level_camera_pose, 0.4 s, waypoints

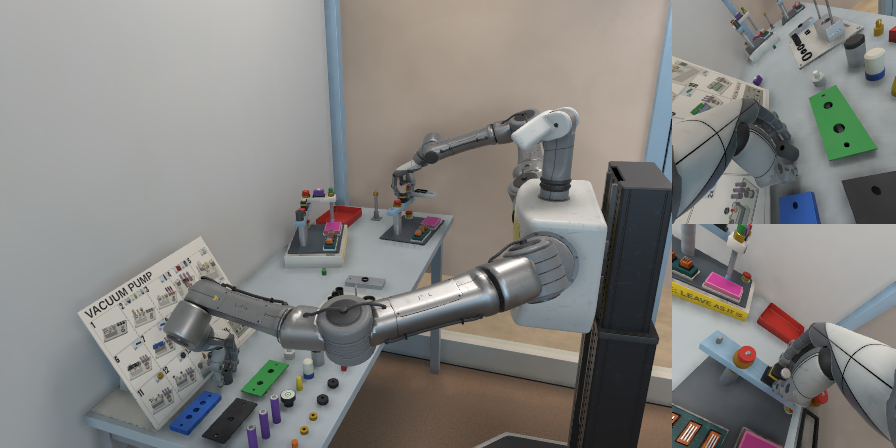R 228 660 1963, -1 100 2, -88 -2 47, 14, tips 16 34 133, 24 64 135, 7 64 135, -11 46 60. L -303 778 1050, 0 100 1, -17 1 -98, 40, tips 14 -23 134, 26 -79 135, 7 -79 135, -11 -43 71. Base. Camera 1583, -2 36 93, 100 5 0
R557665741499600502412498547014t500500500i500500500m500500500r500500500 L424695512500600501483501402040t500500500i500500500m500500500r500500500 B500500500

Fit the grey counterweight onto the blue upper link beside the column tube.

R557664741500600502412499547000t504535485i498483493m499482491 L424695513500600501483501402040
